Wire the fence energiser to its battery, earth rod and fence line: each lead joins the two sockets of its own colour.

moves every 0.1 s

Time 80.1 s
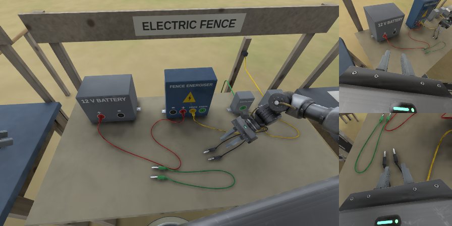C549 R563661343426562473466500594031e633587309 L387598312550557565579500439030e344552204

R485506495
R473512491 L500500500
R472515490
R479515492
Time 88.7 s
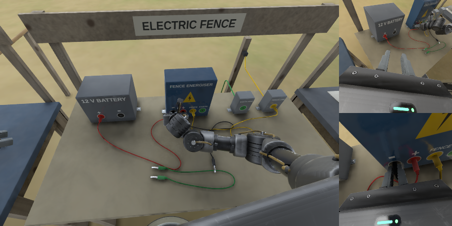C549 R506658384493562578600500508013e580623316 L387598313550557565579500439030e344552205

R500500500
hold
hold
hold
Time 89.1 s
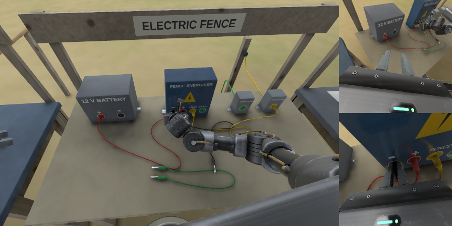C549 R506658384493562578600500508013e580623316 L387598312550557565579500439030e344552205

R500500499500500500518
hold
hold
hold
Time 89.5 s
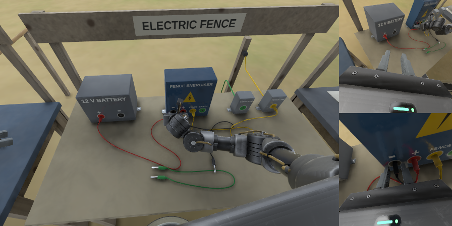C549 R506658384493562578600500508031e580623317 L387598312550557565579500439030e344552205

hold
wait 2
R501490493
R502479485
R504469478
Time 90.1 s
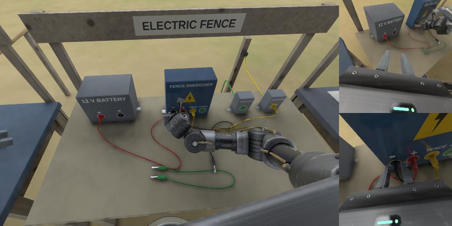C549 R507654381493562578600500509031e582619321 L387598312550557565579500439030e344552205

R506463473500500500500
R511461474
R514461475
R514465477
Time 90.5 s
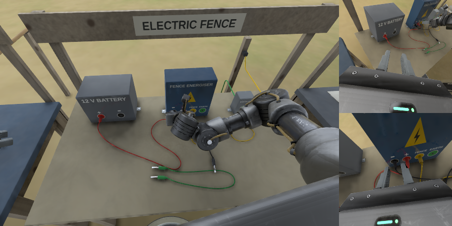C549 R511638370493561579600500509031e584592339 L387598312550557565579500439030e344552204

R513470481e505464513
R510478486e503475508
R507485491
R503493495
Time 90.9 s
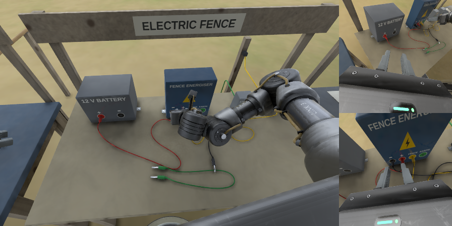C549 R515629364493561579600500509031e586580343 L387598313550557565579500439030e344552205

hold
hold
R501500500
hold
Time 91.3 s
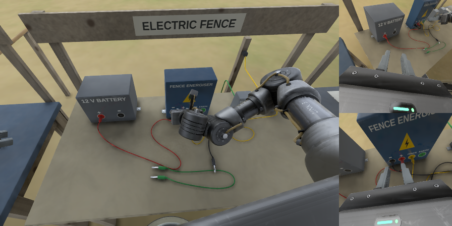C549 R515628364493562578600500509031e586579343 L387598312550557565579500439030e344552205

B501500495
B501500485
B500500472
L502500502 B499500461
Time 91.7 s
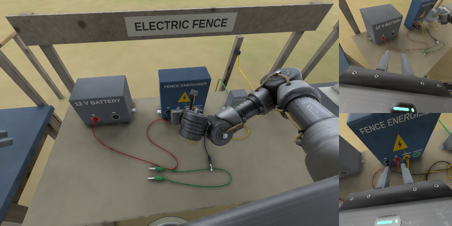C549 R515628364493562578600500508031e585579345 L387598312551557565579500439030e345552202

R502500500 B500500452
R502500500 B500500443
B500500436
R501500500 L501500501 B500500429
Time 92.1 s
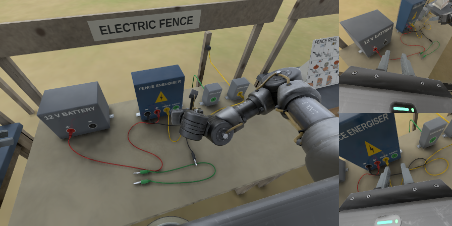C549 R515628364493562578600500508031e584579345 L388598313551557565579500439030e345552201

B500500426
B500500421
R501500500 B500500420
B500500420
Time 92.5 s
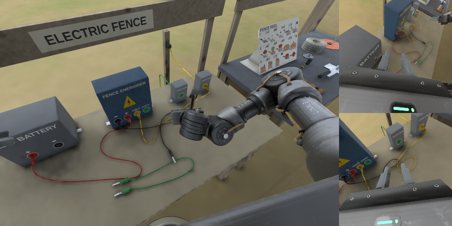C549 R516628364493562578600500509031e583579345 L388598313551557565579500439030e345552200

B500500422
B500500424
B500500430
B500500437
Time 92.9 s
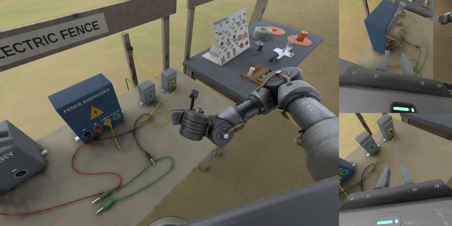C549 R515628364493562578600500509031e584579345 L388598313550557565579500439030e345552201

B500500444
L499500499 B500500452
B500500462
R499500500 L499500499 B500500473
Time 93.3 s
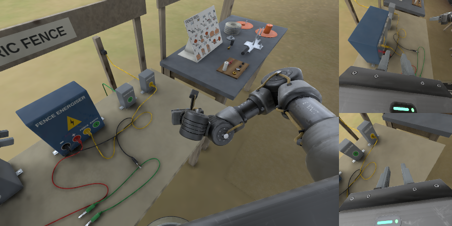C549 R515628364493562578600500509031e587579343 L388598313550557565579500439030e344552205

B500500484
R498499499 L498500498
R498499499
hold
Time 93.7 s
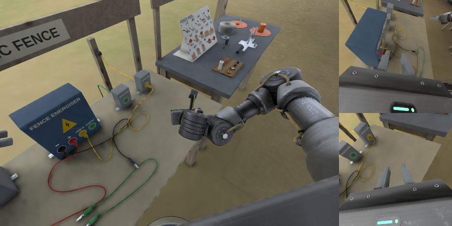C549 R515628364493562578600500509031e586579343 L387598313550557565579500439030e344552205

hold
hold
R499490513505495503500 L511507502500503500500
R497479526511490506500 L522516505500506500500
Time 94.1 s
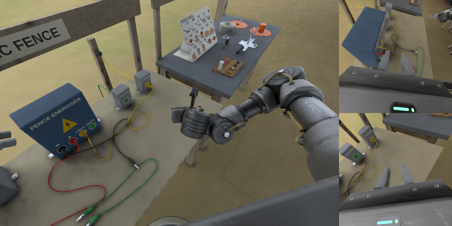C549 R514625367488557581599502513031e588579343 L390600313552557563577500436030e344552206

R499474530513487507500 L532525508499508501500
R500474528512487506500e537505484 L539531509499509501500
R501478520509488504500e544532472 L535527507499508501500
R505484514507491503500e542537467 L526520505499506501500
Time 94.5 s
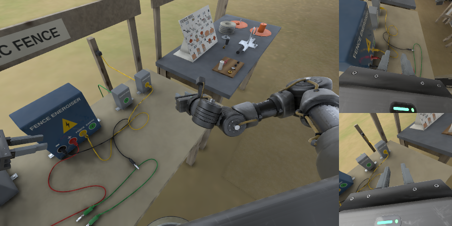C549 R514616377470543585595506530031e603582336 L404612316559559556569500428030e343558217

R507486511507492502500e533520473 L521515503500505501500
R506486510506492501500e525507482 L520516503500504500500
R507483511507490500500 L526521506500507500500
R513481512508486500500 L535530508499510501500
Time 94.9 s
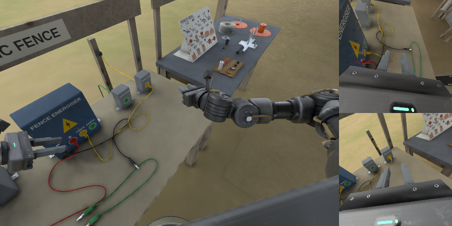C549 R517609382458534584590503544031e615585328 L415620319563559550562500422030e343563227

R519481509508483499500 L542533509499514501500
R523483504507482497500 L542531508499517501500
R528485497505481496500 L539529505499519501500
R531488491502481494500 L533525504500519501500
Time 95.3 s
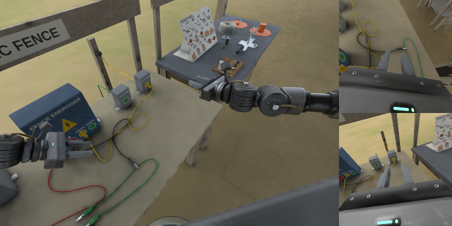C549 R528602382439530573576494565031e631573318 L431633321573560532541500409030e347574245

R535492484499482493500 L528521503500519501500e515511540
R539495480497482492500 L525520502500519501500e517508541
R543497475494483492500 L523518502500518501500
R546496470492484492500 L521517502500518501500
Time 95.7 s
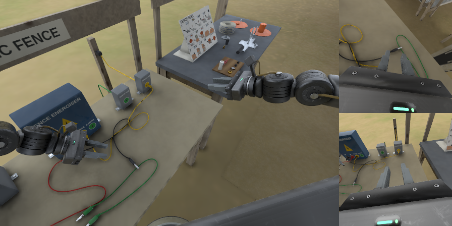C549 R542600375428539557558490581031e645560303 L441640322578561514517500402030e355578262

R547496466490486492500 L519516501500519501500
R545495464489488492500 L517515500500519501500
R536495470490491493500 L516515500500519500500
R525496478492494495500 L514515501500519500500
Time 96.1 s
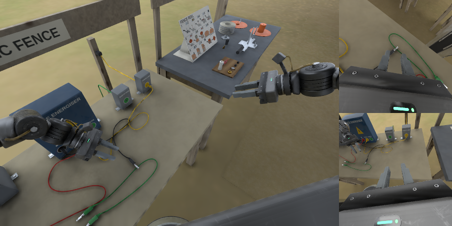C549 R562598360425555536542498591031e653553286 L449648323578562489486500401030e364580278

R513498488495496498500 L513515501500519501500
L512514501500519501500
L512514500500519501500
L511514500500519501500
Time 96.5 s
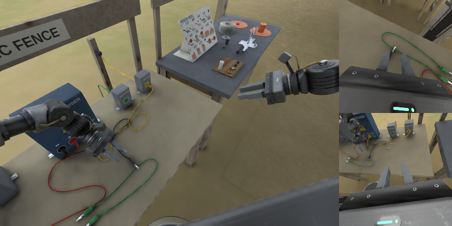C549 R564598358424557533540501592031e654552283 L455654323571562468459500409030e378578292

L509513499500518501500e540488534
L508512499500515501500e536486528
L507511501501510501500e527491518
L507511502501505500500e519497511
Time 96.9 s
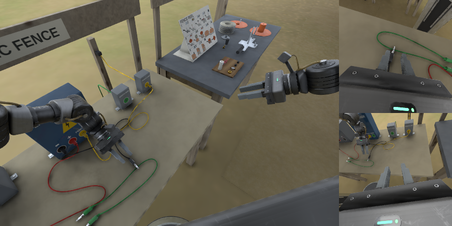C549 R564598358424557533540501592031e654552284 L458659323563563455442500419030e393574304

L505508501500502500500
hold
hold
L500500500
hold
